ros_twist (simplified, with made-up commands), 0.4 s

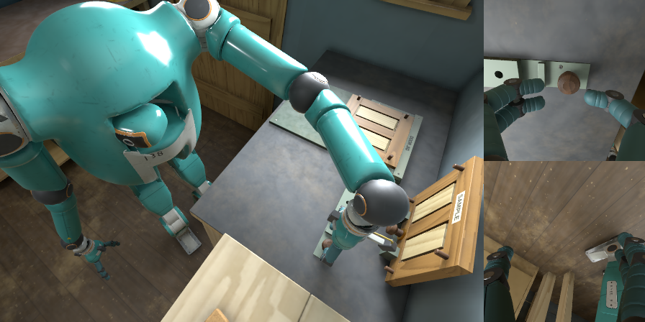R -34 -403 357, 23 5 -97, -78 61 -16, 126, tips 0 -75 146, 12 74 147, -12 74 147. L 591 125 897, -1 0 -100, 18 -98 0, 44, tips 0 31 130, 12 -30 131, -12 -30 130. Base. Camera 540 -123 1461, -39 39 -83, 72 70 -1

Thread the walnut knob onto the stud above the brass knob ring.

right_twist: {linear: {x: 0.000, y: 0.000, z: 0.000}, angular: {x: 0.00, y: 0.00, z: 0.00}}
right_gripper: {position: 0.126}
right_thumb: {thumb_x: 0.000, thumb_y: 0.000, thumb_z: 0.000}
right_index: {index_x: 0.000, index_y: 0.000, index_z: 0.000}
right_middle: {middle_x: 0.000, middle_y: 0.000, middle_z: 0.000}
left_twist: {linear: {x: 0.006, y: -0.011, z: -0.010}, angular: {x: 0.00, y: -0.01, z: 0.00}}
left_gripper: {position: 0.044}
left_thumb: {thumb_x: 0.000, thumb_y: 0.000, thumb_z: 0.000}
left_index: {index_x: 0.000, index_y: 0.000, index_z: 0.000}
left_middle: {middle_x: 0.000, middle_y: 0.000, middle_z: 0.000}
cmd_vel: {linear: {x: 0.000, y: 0.000}, angular: {z: 0.000}}
